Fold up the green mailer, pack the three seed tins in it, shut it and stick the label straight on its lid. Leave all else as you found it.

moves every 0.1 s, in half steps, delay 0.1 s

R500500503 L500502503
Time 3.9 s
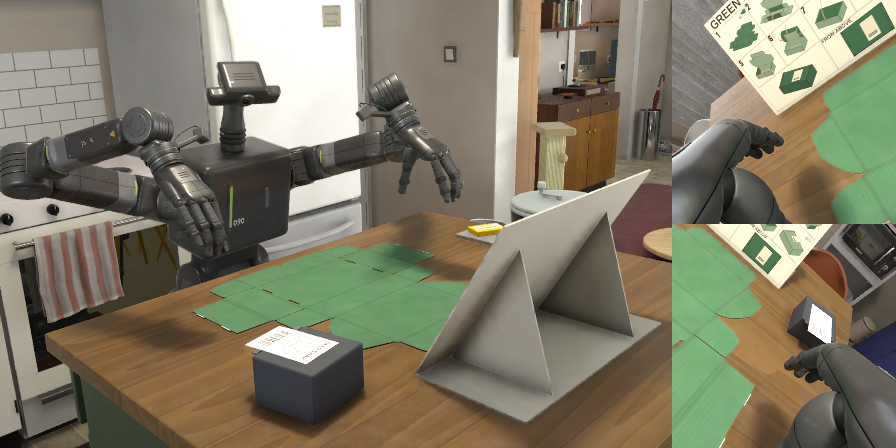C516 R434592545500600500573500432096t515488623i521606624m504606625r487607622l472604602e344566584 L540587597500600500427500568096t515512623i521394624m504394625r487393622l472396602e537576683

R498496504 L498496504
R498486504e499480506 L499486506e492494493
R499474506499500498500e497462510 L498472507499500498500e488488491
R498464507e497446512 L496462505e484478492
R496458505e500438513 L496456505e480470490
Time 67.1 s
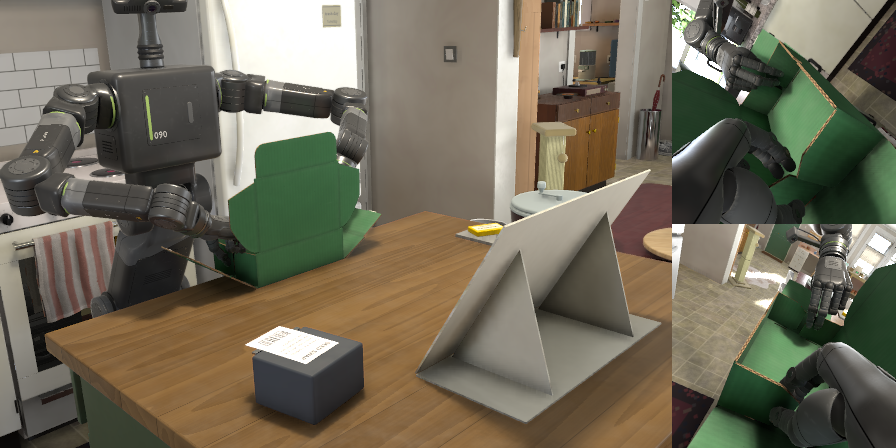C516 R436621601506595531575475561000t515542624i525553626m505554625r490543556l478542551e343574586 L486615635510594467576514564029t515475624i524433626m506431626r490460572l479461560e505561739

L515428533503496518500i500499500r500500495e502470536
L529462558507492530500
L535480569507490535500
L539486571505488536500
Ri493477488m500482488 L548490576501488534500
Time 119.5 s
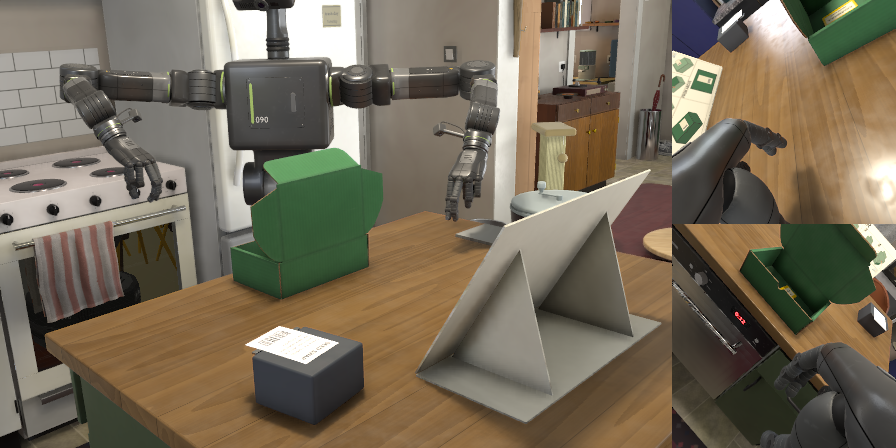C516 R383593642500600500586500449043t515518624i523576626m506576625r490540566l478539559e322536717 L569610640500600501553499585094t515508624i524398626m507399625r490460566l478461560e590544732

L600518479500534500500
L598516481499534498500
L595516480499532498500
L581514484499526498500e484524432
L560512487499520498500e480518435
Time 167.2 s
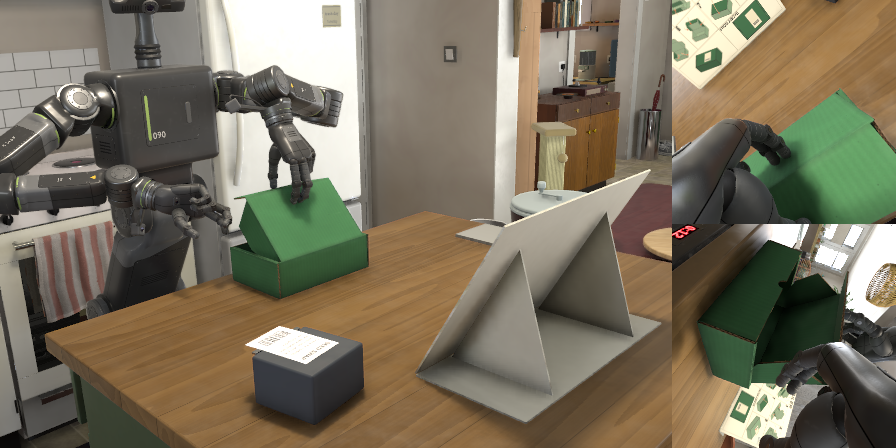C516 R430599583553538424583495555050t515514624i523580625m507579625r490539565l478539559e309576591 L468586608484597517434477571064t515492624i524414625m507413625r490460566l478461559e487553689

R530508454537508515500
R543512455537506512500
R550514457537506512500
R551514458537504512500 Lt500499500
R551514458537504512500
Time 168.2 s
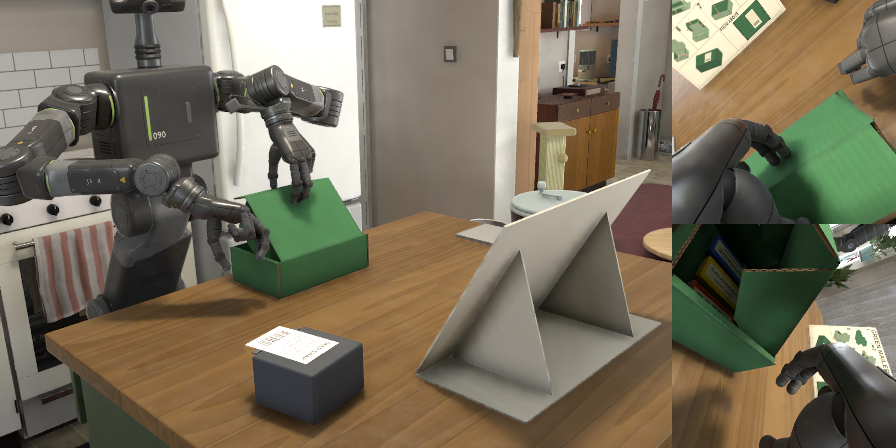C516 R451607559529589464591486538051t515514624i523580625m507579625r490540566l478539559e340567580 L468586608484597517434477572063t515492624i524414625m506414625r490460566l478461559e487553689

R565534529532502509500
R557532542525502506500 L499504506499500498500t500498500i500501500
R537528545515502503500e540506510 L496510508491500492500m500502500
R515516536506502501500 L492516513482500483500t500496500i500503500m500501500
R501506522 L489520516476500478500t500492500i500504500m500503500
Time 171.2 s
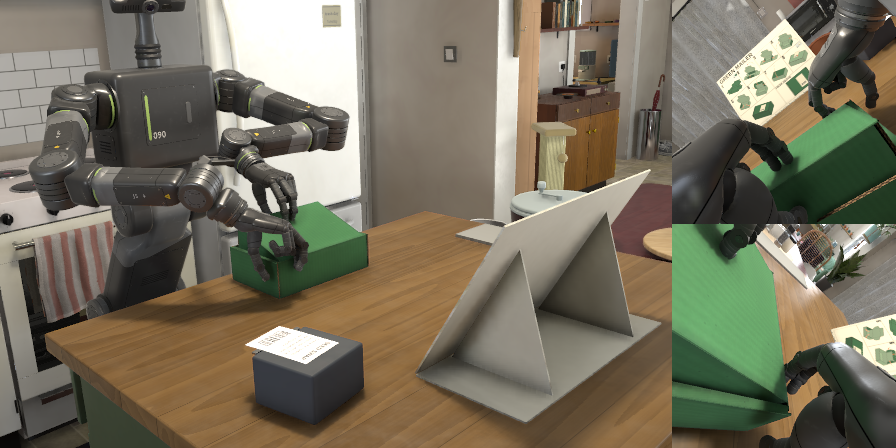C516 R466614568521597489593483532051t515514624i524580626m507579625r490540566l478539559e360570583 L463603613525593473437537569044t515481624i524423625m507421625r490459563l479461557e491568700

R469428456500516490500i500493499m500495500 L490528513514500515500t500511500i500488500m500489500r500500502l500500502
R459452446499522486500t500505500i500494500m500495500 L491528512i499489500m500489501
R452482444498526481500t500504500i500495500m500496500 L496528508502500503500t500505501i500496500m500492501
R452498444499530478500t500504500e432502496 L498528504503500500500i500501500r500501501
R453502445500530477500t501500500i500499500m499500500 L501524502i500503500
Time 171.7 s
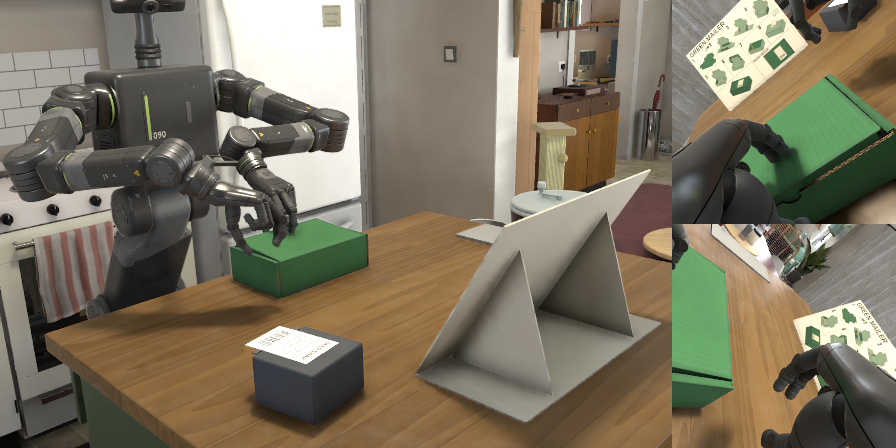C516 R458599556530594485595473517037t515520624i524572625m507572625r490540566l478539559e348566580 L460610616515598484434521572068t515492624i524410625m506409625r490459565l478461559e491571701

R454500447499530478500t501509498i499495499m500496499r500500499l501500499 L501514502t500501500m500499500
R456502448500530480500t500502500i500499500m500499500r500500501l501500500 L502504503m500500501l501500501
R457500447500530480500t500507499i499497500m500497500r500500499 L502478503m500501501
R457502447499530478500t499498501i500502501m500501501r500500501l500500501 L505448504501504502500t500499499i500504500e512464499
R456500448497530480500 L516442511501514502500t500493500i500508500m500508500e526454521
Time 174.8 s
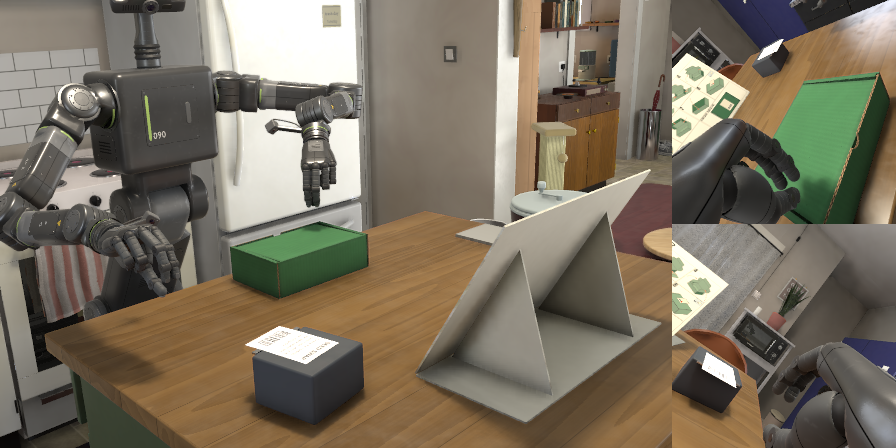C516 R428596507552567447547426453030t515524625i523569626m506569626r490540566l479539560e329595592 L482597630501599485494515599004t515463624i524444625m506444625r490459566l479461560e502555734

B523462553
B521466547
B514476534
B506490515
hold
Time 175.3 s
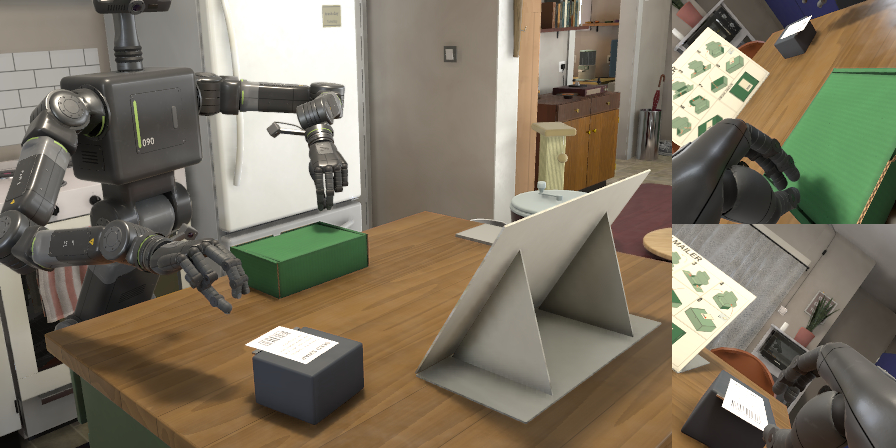C516 R455599494560568457554426460030t515524625i523569626m506569626r490540566l479539560e344595564 L488598624503599487478513597004t515463624i524444625m506444625r490459566l479461560e490555735

hold
hold
hold
hold
hold
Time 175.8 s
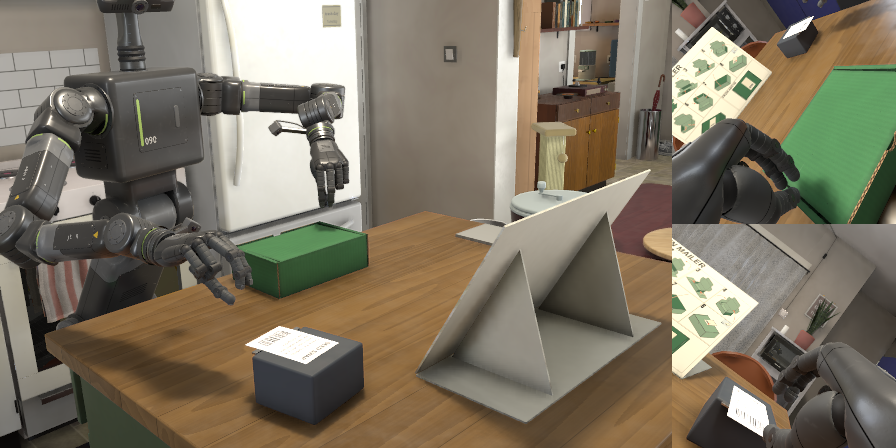C516 R455598497560567456554426460030t515524625i523569626m506569626r490540566l479539560e345595564 L488598627503599486478514597004t515463624i524444625m506444625r490459566l479461560e490555735

R500500503
hold
hold
hold
R510526490494500492500
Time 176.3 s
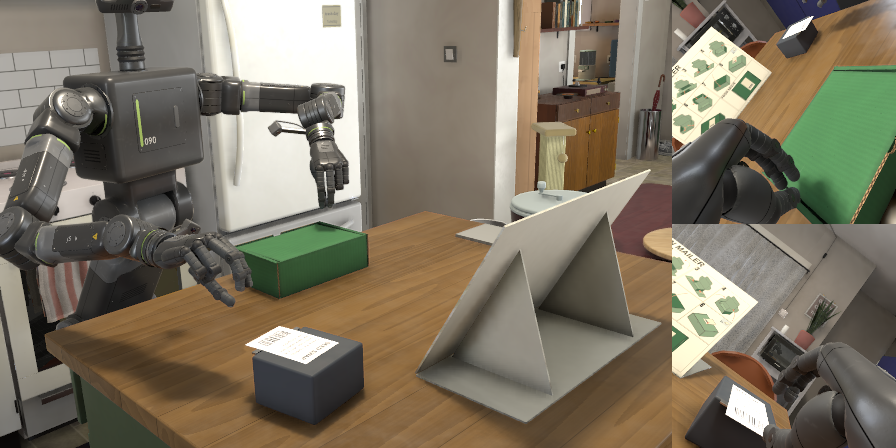C516 R455598497560567456554426460030t515524625i523569626m506569626r490540566l479539560e345595564 L488598626503599486478514597004t515463624i524444625m506444625r490459566l479461560e490555735

R520548480488500484500
R526558478487502482500
R529548478488502484500t500504500i500496500m500497500
R528534481492500489500t501506499i500496499m500497499r500500499
R524518482495500494500t501516496i499491498m500492497r500500498l500500498
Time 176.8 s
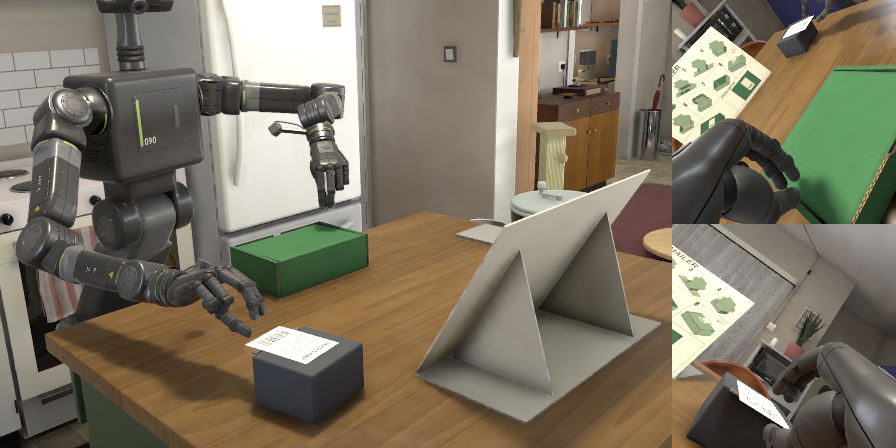C516 R461609491567555450544416467027t515526625i523568626m506568626r490540566l479539560e355601570 L488598626503599486478514597004t515463624i524444625m506444625r490459566l479461560e490555735

R524510482t500504499i500497499m500498499r500500499l500500499
R524506482t501509498i500495499m500495499r500501498l500500498
R516502491t499493502i501503501m500502502r500500501l500500501
R504500499
hold
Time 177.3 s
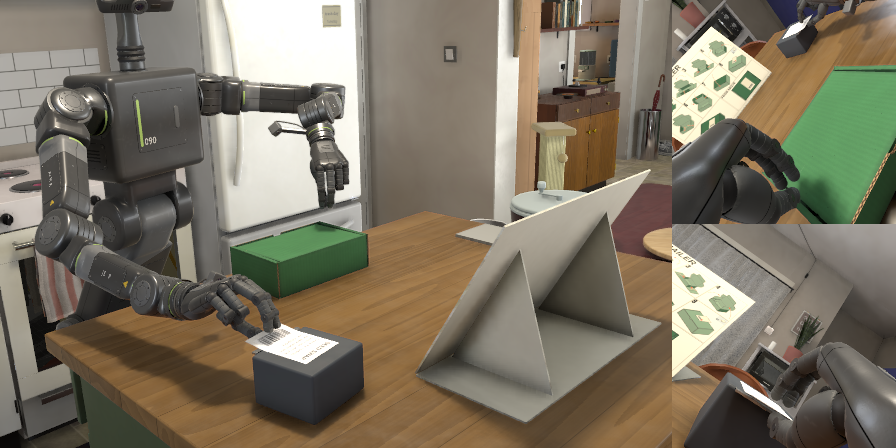C516 R467610487568553450543415469014t515534623i524563625m506563625r490540565l478539559e366597568 L488598626503599486478514597004t515463624i524444625m506444625r490459566l479461560e490555735

Rt500500501i500498500m500498500
Rt500505500i500495500m500495500
Rm500495500
Rt500505500i500495500m500495500
Rt500504500i500495500m500495500
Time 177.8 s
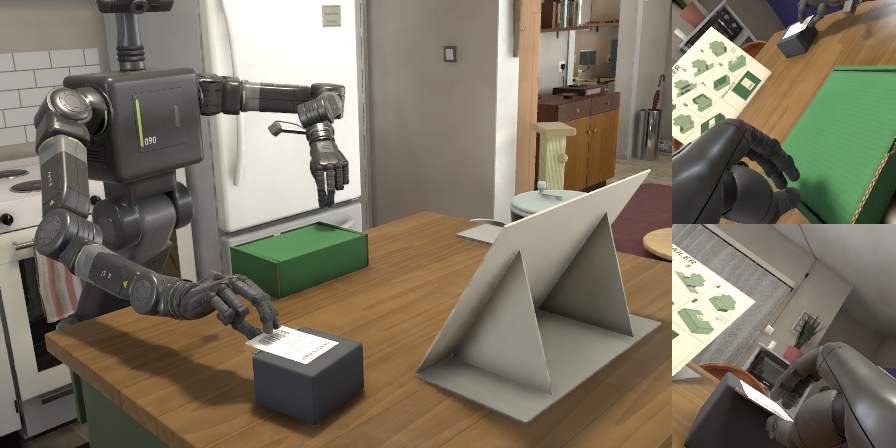C516 R467610487568553450543415468012t515534624i524560625m506560625r490540566l478539559e365597568 L488598626503599486478514597004t515463624i524444625m506444625r490459566l479461560e490555735

Rt500504500i500495500m500495500
Rt500504500i500495500m500495500
Rt500504500i500495500m500495500
Rt500504500i500495500m500495500
Rt500501499i500499499m500499499
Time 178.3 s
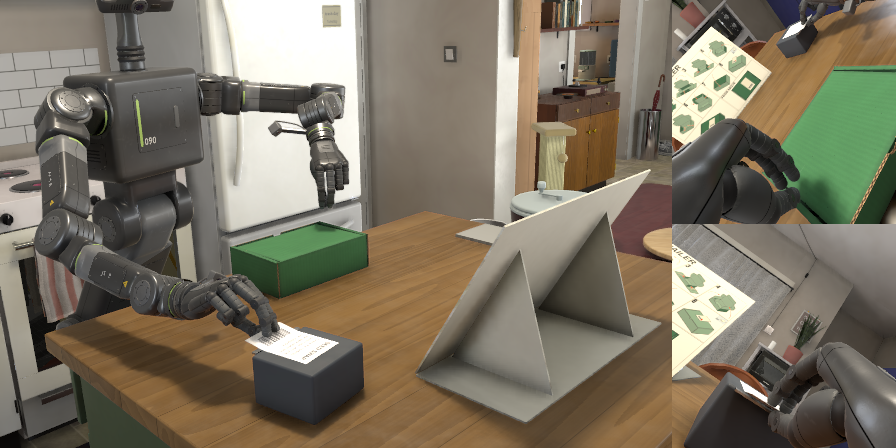C516 R467610487568553450543415468001t515538625i524554626m506554626r490540566l478539559e365597568 L488598626503599486478514597004t515463624i524444625m506444625r490459566l479461560e490555735

Rt502515494i498494497m499493496r500500499l501500499
Rt504528487i496488494m499487492r500500497l501500497
Rt505535480i495483491m498483489
Rt505534481r500500497
Rt504533482i495483492m495482489r500500497l500500498
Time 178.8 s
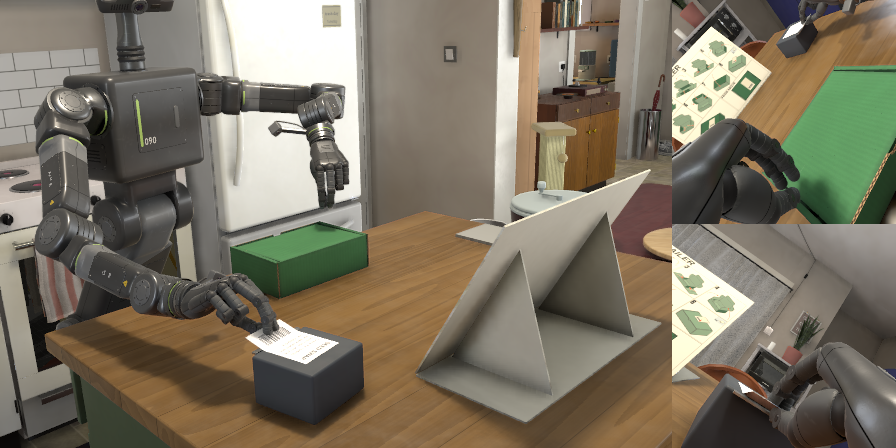C516 R467610486568553449542415469000t516542623i526552625m509553625r490540563l479539557e366597568 L488598626503599486478514597004t515463624i524444625m506444625r490459566l479461560e490555735

Rl501500498
Rr500500497l501501498
Rt504533482r500500497l500501498
Rt505533482l500500498
Rr500501497l500500498
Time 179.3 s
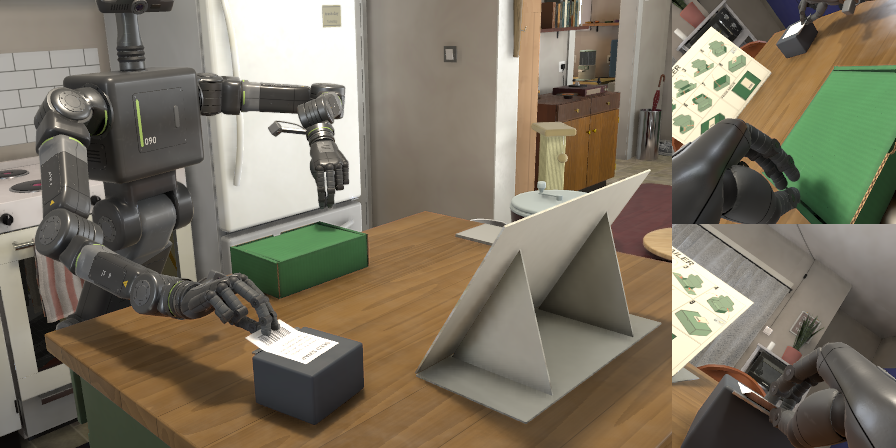C516 R467610486569552449542415469000t516542623i527551625m507552625r491540559l479540554e366597568 L488598626503599486478514597004t515463624i524444625m506444625r490459566l479461560e490555735

hold
hold
Ri492483492r499501499l500501499
Re494492492
Re490486487
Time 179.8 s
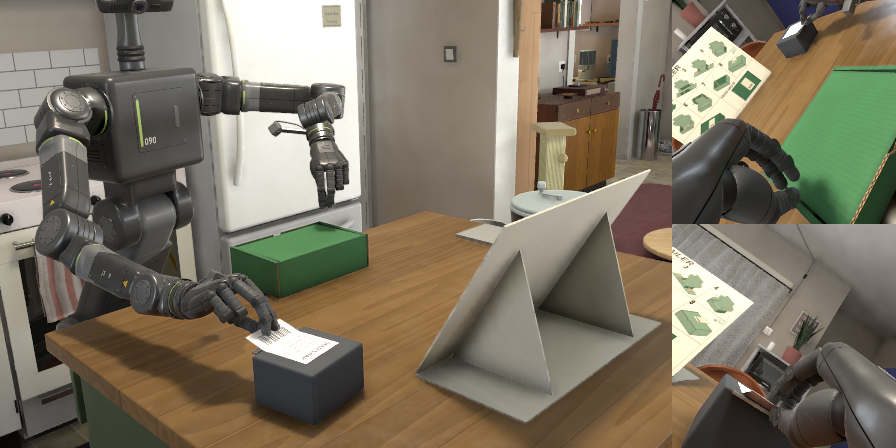C516 R467610486569552450542415469000t515542623i524552625m507552625r490541557l479541552e366597568 L488598626503599486478514597004t515463624i524444625m506444625r490459566l479461560e490555735

R498506501i496482491r500502499l500501499e492486486
Re492486486
Re492486486
Re492484486
Re492482486
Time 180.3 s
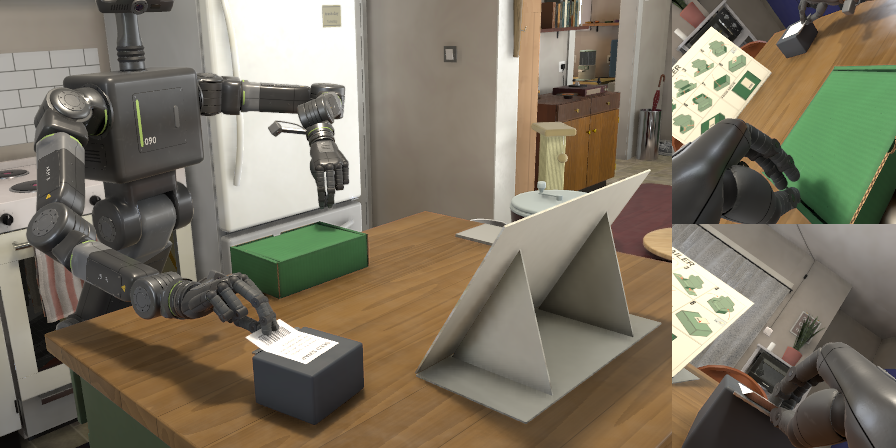C516 R467610486569552450542415469000t515542623i523552625m507552625r490543556l478542551e364594565 L488598626503599486478514597004t515463624i524444625m506444625r490459566l479461560e490555735

Re492480486
Re493478485
Re494476482
R498504501e494474482
R502484499496500498500e498478487
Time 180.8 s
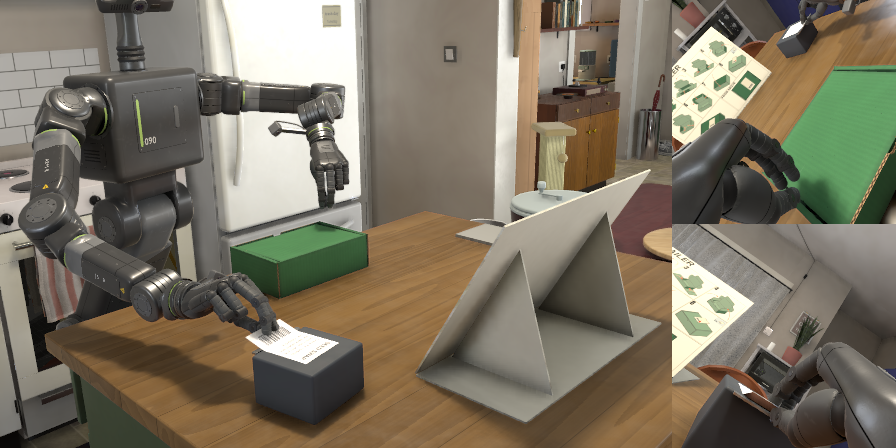C516 R467610486569552449542415469000t515542623i523552625m507552625r490543556l478542551e362589561 L488598626503599486478514597004t515463624i524444625m506444625r490459566l479461560e490555735

R505460496491500492500e501484492
R506442495489500486500e504486495
R506434498489500486500e502486493
R503424508489500486500e492490493
R500422523489502486500e480502497
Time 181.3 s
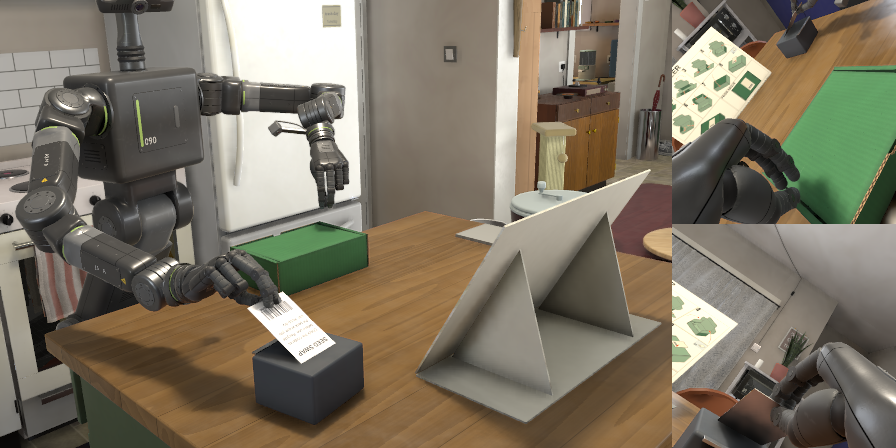C516 R469596485573542446534409476000t515543623i524552625m507552625r490543556l478542551e362584559 L488598626503599486478514597004t515463624i524444625m506444625r490459566l479461560e490555735

R499446558492502489500e468532514
R499474591495502494500e463560531
R498496610e464570542
R499502614499502498500e470558540
R500504613
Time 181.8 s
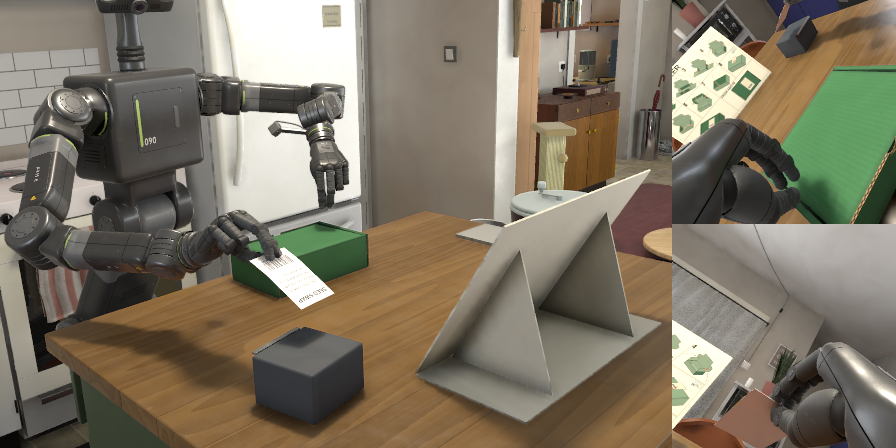C516 R469587505575534443527406479000t515543623i523552625m507552625r490543556l478542551e354595564 L488598626503599486478514597004t515463624i524444625m506444625r490459566l479461560e490555735

R502506614497502500500
R501506610497502500500 L499502496500504500500
R501508610499502498500 L498502487502508499500
R499508611499502498500 L495504481502512499500
R498506610 L496504478503514500500
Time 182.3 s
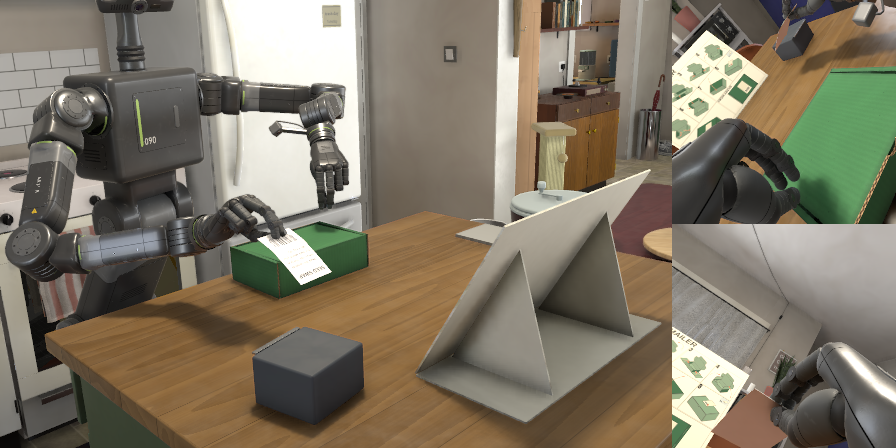C516 R468588535574533441525405479000t515543623i523552625m507552625r490543556l478542551e348605572 L488598624503599487482513597004t515463624i524444625m506444625r490459566l479461560e490555733

R501506610500502500500 L496502475503516500500
R501506610 L497502472502516499500
R499506611499502498500 L495504471502516499500
R499506611499502498500 L495504471503516500500
R499506611499502498500t505531483 L497502472503516500500
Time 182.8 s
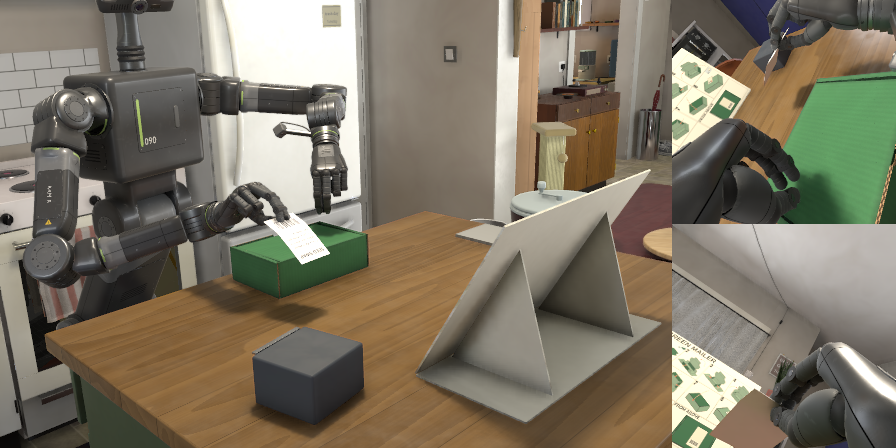C516 R468589565573532439525405479000t515543623i524552625m507552625r490543556l478542551e350613583 L487599617501599489497511599004t515463624i524444625m506444625r490459566l479461560e491555725

R499506611497502500500 L497502472503518500500
R499506611497502500500 L494502472502518499500
R500506608499502498500e528524559 L494504472502516499500
R499508604e528520559 L495504471503516500500
R499512594500502500500e525514546 L497504472503516500500
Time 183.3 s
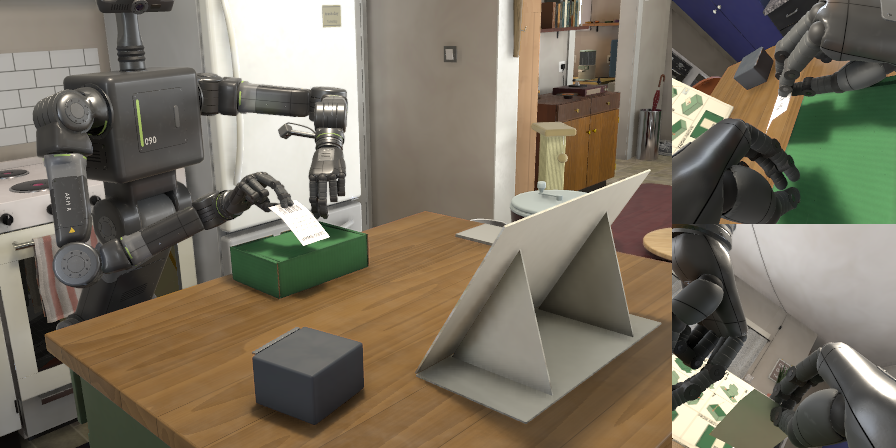C516 R468590594571531437523405480000t515543623i523552625m507552625r490543556l478542551e356622599 L486599609500600492513508599004t515463624i524444625m506444625r490459566l479461560e490556715

R495530566e513508528 L497504472502516499500
R493546533501500502500e497504512 L497504472502516499500
R488552517505500504500 L495502474503514500500
R484546515506500505500 L491500479501512502500
R484540515506500508500m498484491 L493500485500510500500i500498501
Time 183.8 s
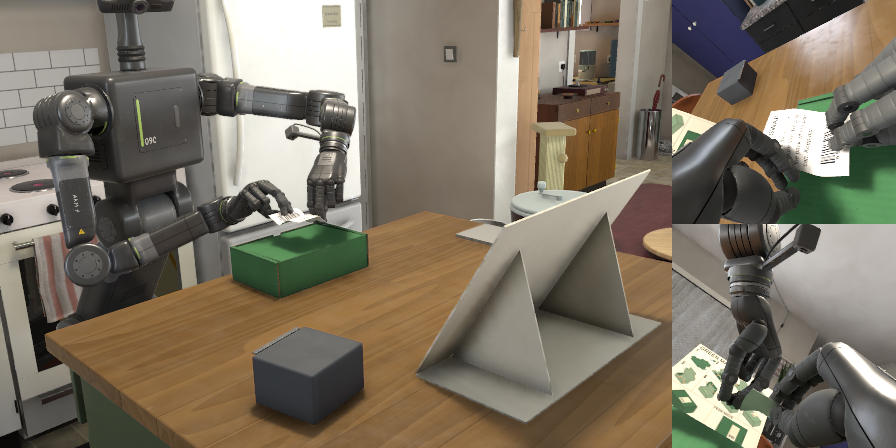C516 R466599607570533437525406478000t516542623i524553625m507551624r490543556l478542551e357624607 L486600602498600495527506596003t515463624i524445625m506444625r490459566l479461560e489557705

R487534515506498508500i495480490m498486492 L499500488500506497500
R490524513505498506500i495479489
Rt502534481i495480490m499484490 L503498498500500500500
R498502501
Ri496482491m499486491
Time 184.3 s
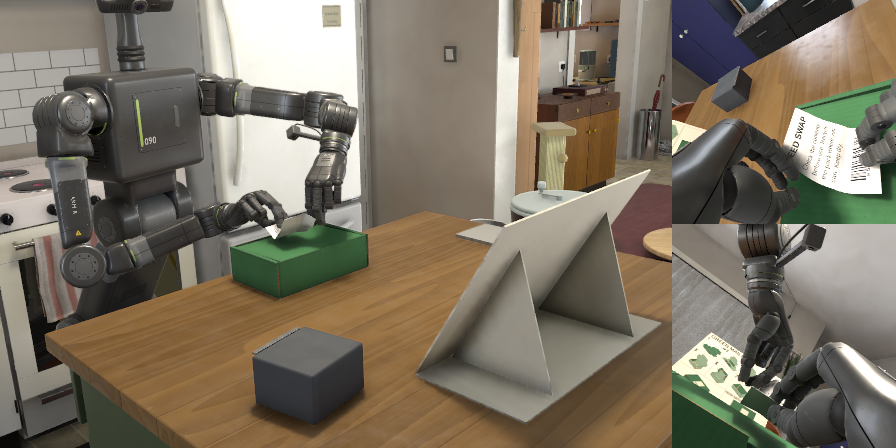C516 R464605609569539438529408475000t518543623i524553625m506550624r490543556l478542551e354625610 L485600600498600495531505595004t515463624i524443626m506444625r490459566l479461560e488557701

Li500501500
hold
R496502498 L497502500
hold
R498502497i499480490m499488492
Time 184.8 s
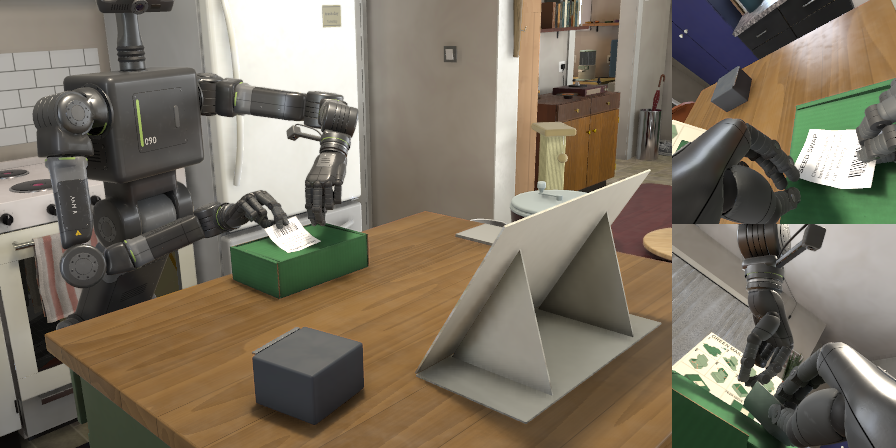C516 R464605609569539438529408475000t518544623i520554626m506549623r490543556l478542551e353625610 L485600600498600495531505595004t515463624i524444626m506444625r490459566l479461560e488557701

L497500500
hold
hold
R494500499500492500500
R492500499500482500500
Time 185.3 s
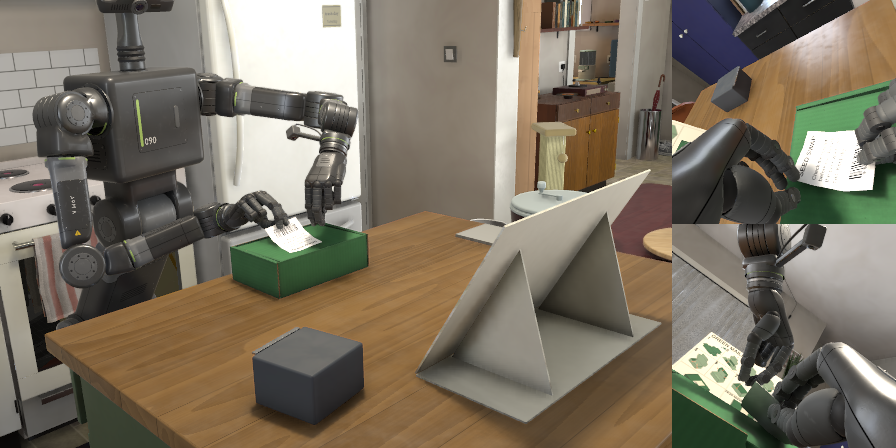C516 R464605609569539439529408475000t519544623i522554625m506549623r490543556l478542551e353625609 L485600600498600495531505595004t515463624i524444626m506444625r490459566l479461560e488557701

R489500496500476500500
R491500494500476500500
R492500493500480500500
R494500495500482500500
hold
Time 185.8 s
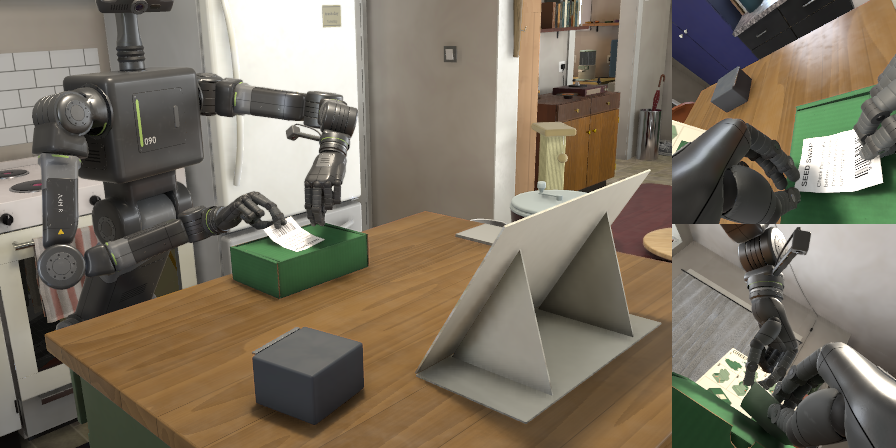C516 R462605608579539454534408481000t519544623i522554625m506549623r490543556l478542551e346622599 L485600599498600495531505595004t515463624i524444626m506444625r490459566l479461560e488557701

hold
hold
hold
Rt500531483i497481491m498487493 L498502501
R497504502
hold
